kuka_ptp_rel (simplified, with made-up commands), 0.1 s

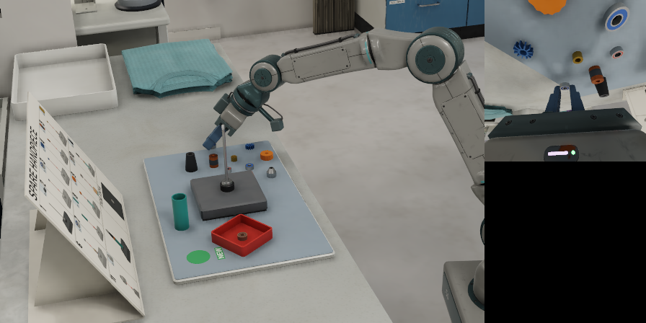R joints 41 26 20 84 -1 32 -11, 679 -275 45, 62 -15 -77, 24 97 1, 17. Torso joints 232. Base. Camera 529 1363 852, 4 -88 -47, -100 -2 -5

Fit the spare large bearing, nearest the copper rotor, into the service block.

PTP_REL {A1 -0.84, A2 -0.94, A3 -0.27, A4 -2.07, A5 -0.18, A6 2.85, A7 0.91}
GRIP(8.9)
